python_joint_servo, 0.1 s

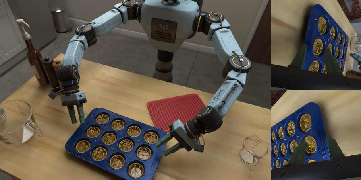R joints 82 26 -83 50 -85 50 -153, 708 -181 77, 50 41 -77, -2 -88 -48, 46. L joints 80 33 -85 50 122 -46 11, 693 199 78, 47 -61 -63, -2 -73 69, 41. Torso joints 289. Camera 1110 265 795, -66 -28 -70, -39 92 -1
right.servo_j([1.432, 0.460, -1.441, 0.871, -1.475, 0.879, -2.666])
right.gripper.move(0.046)
left.servo_j([1.401, 0.569, -1.485, 0.878, 2.121, -0.804, 0.186])
left.gripper.move(0.041)
torso.move(0.289)

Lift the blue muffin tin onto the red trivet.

right.servo_j([1.412, 0.453, -1.440, 0.857, -1.475, 0.863, -2.680])
left.servo_j([1.373, 0.558, -1.471, 0.856, 2.122, -0.796, 0.160])
